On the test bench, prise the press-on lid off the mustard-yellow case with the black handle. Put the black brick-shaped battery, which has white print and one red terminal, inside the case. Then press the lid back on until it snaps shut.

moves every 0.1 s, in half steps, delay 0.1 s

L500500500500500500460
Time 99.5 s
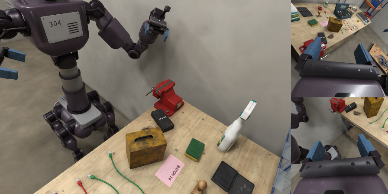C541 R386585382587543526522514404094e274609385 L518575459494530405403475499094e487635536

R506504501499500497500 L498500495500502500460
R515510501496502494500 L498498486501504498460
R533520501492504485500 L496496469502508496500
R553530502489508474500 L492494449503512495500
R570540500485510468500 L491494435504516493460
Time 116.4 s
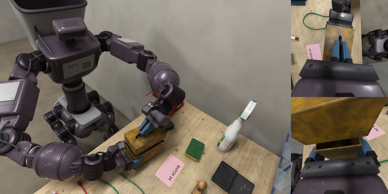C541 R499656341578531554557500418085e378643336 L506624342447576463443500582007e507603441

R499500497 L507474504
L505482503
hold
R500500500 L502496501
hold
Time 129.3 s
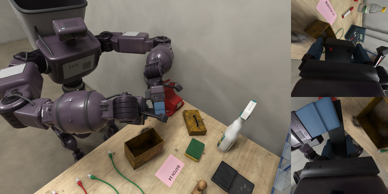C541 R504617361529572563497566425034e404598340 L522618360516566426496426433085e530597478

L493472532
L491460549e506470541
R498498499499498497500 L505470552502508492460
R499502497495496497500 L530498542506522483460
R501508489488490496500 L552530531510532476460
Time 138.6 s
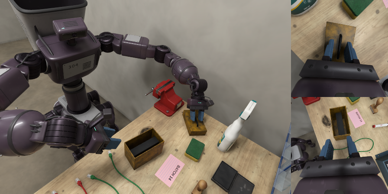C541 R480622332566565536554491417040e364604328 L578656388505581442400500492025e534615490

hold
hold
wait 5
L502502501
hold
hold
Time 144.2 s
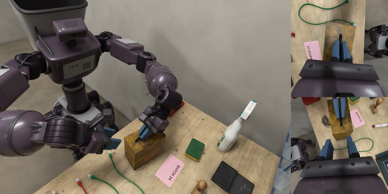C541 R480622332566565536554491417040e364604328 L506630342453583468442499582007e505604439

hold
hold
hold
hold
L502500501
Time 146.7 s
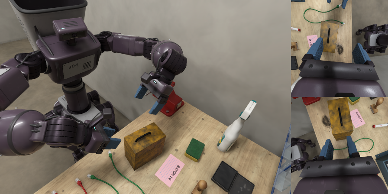C541 R480622332566565536555491417040e364604328 L506600356453582468442499581084e514591451

L501496503
hold
hold
hold
hold
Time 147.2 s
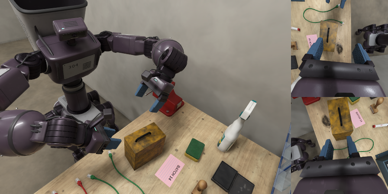C541 R480622332566565536554491417040e364604328 L506599357453582468442499581084e515589452

L500500500
hold
hold
hold
hold
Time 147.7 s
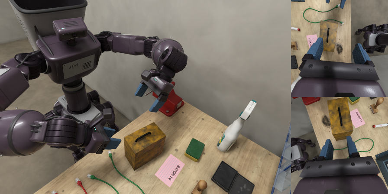C541 R480622332566565536554491417040e364604328 L506599357453582468442499581084e515589452

hold
hold
hold
hold
hold
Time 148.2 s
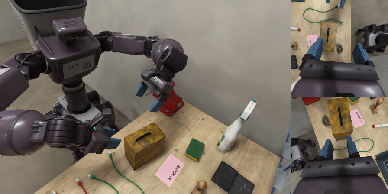C541 R480622332566565536554491417040e364604328 L506599356453582468442499581084e515589452

done
